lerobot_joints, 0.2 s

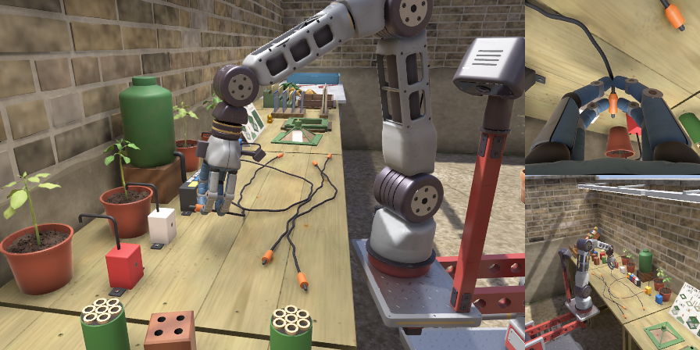R joints -19 6 111 0 49 -92, 788 158 91, 22 7 -97, -35 94 -1, 0, tips 18 -7 147, 18 9 148, -18 13 146, -18 -11 145. Torso joints 196. Base. Camera 686 881 409, 0 -95 -33, -100 1 -1
{"j1.pos": -18.6, "j2.pos": 6.3, "j3.pos": 111.4, "j4.pos": 0.0, "j5.pos": 49.2, "j6.pos": -91.7, "grip.pos": 0, "thumb_x.pos": 18.1, "thumb_y.pos": -7.2, "thumb_z.pos": 147.2, "index_x.pos": 18.4, "index_y.pos": 8.5, "index_z.pos": 148.0, "middle_x.pos": -18.4, "middle_y.pos": 12.6, "middle_z.pos": 145.9, "ring_x.pos": -18.4, "ring_y.pos": -11.4, "ring_z.pos": 145.5, "t1.pos": 196.2, "forward.pos": 0.0, "left.pos": 0.0, "turn_left.pos": 0.0}

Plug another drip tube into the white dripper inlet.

{"j1.pos": -17.8, "j2.pos": 9.6, "j3.pos": 108.4, "j4.pos": 0.4, "j5.pos": 53.4, "j6.pos": -84.2, "grip.pos": 0, "thumb_x.pos": 18.1, "thumb_y.pos": 23.6, "thumb_z.pos": 127.0, "index_x.pos": 18.4, "index_y.pos": -34.4, "index_z.pos": 115.2, "middle_x.pos": -18.4, "middle_y.pos": -27.0, "middle_z.pos": 119.4, "ring_x.pos": -18.4, "ring_y.pos": 26.7, "ring_z.pos": 119.6, "t1.pos": 196.2, "forward.pos": 0.0, "left.pos": -0.1, "turn_left.pos": 0.0}
